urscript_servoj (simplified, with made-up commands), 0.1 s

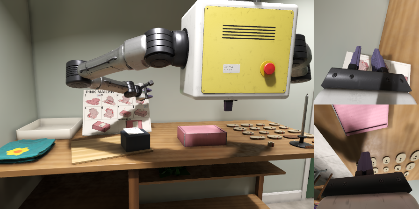R joints 74 52 -90 129 75 -87 -12, 388 -201 183, 0 0 -100, 100 -2 0, 0. L joints 66 59 -85 103 15 1 -9, 604 216 247, 68 -70 -21, -41 -12 -90, 30. Torso joints 373. Base. Camera -618 324 366, 98 -13 -15, -13 -99 1
right: servoj([1.2964, 0.9071, -1.5624, 2.2451, 1.3098, -1.5169, -0.2107])
right: rq_move(255)
left: servoj([1.1536, 1.0305, -1.4919, 1.7946, 0.2691, 0.0147, -0.1577])
left: rq_move(174)
set_torso([0.373])
set_base([0.000, 0.000, 0.0000])

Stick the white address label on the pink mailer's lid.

right: servoj([1.2993, 0.9076, -1.5604, 2.2466, 1.3138, -1.5194, -0.2103])
left: servoj([1.1011, 1.0567, -1.4241, 1.7232, 0.0487, 0.2859, -0.1503])
set_torso([0.371])
set_base([0.000, 0.000, -0.0001])
